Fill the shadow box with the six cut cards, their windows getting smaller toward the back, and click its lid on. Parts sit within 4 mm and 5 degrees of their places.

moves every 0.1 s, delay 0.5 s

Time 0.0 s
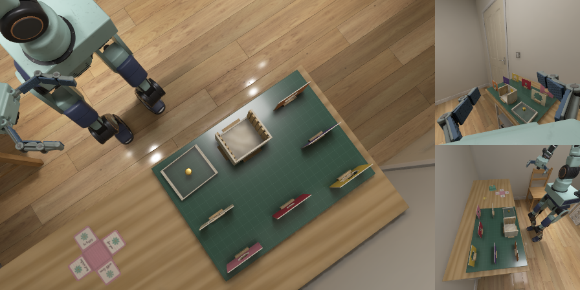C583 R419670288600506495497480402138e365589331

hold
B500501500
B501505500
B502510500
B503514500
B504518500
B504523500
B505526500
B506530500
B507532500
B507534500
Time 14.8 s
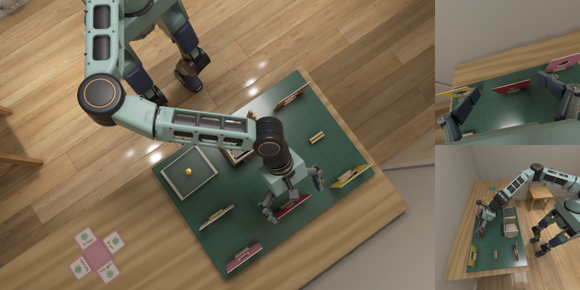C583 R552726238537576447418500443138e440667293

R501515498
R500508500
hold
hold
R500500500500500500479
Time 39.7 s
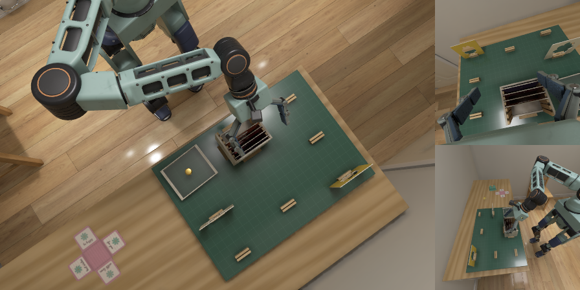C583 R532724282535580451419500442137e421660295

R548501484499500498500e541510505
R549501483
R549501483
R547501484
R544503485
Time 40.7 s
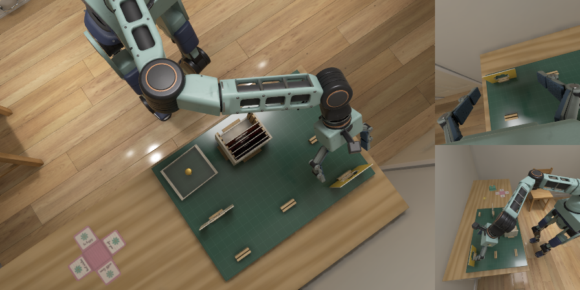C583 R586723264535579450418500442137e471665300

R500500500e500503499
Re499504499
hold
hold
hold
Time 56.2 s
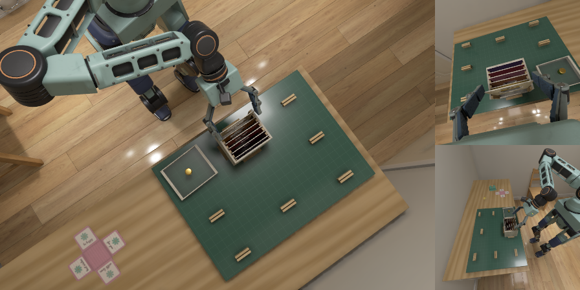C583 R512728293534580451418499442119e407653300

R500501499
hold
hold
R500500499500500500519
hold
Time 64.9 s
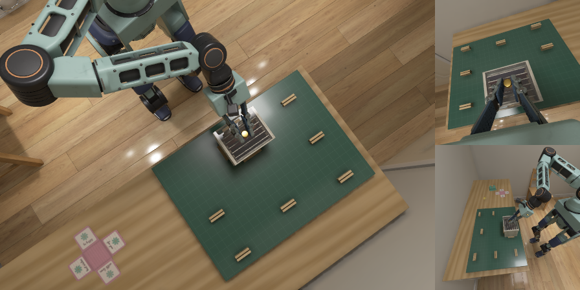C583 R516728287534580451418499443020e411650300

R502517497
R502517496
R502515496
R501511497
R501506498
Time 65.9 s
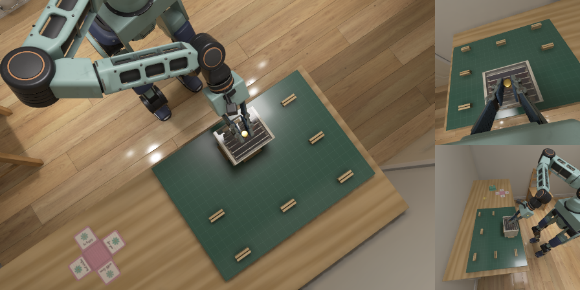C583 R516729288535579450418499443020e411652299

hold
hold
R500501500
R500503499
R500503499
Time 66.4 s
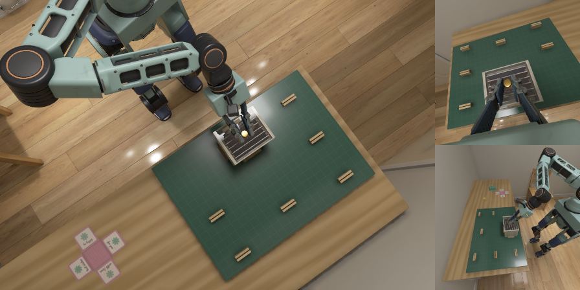C583 R516728287534580451418499443020e411650300

R500501500500500500540
R500501500500500500540
R500501499500500500540
R500501500500500500532
hold
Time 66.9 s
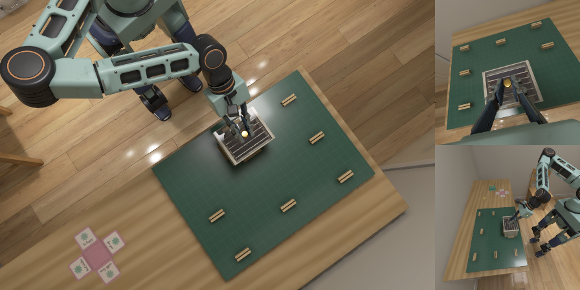C583 R517729287534580451418499443020e411651300

hold
hold
hold
R500494500
R500485501500500500529e497494503
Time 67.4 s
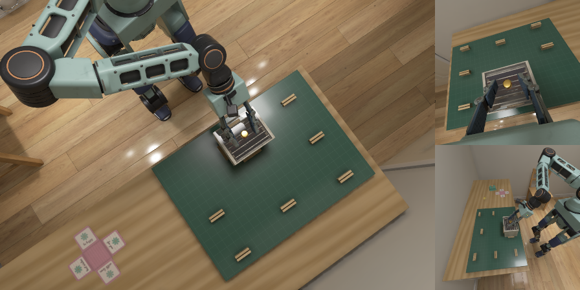C583 R516729287534580451418499443061e411651300

R500474501e495489505
R499467502500500500540
R497463504500500500540
R496464506500500500540
R496472505500500500540
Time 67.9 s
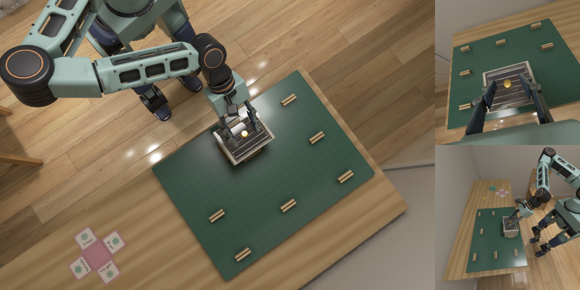C583 R516727287534580451418499443061e411650300

R498482503500500500530e496493505
R499491501e498499501
hold
hold
hold
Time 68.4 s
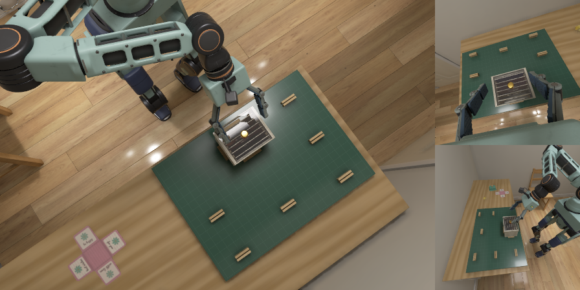C583 R515709289534580450418500443114e407640305

hold
hold
hold
hold
hold
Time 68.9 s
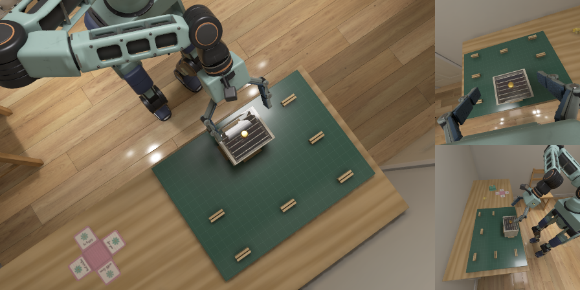C583 R515705290534580451418500443137e406639306

hold
hold
hold
hold
hold
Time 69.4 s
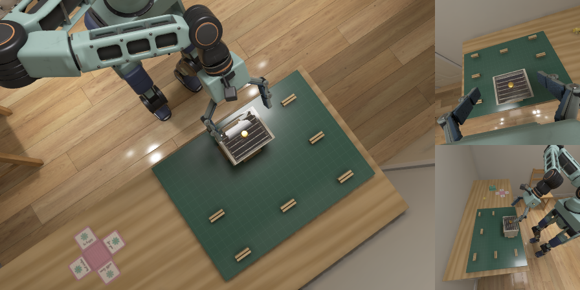C583 R515705290534580450418500443137e406639306

done
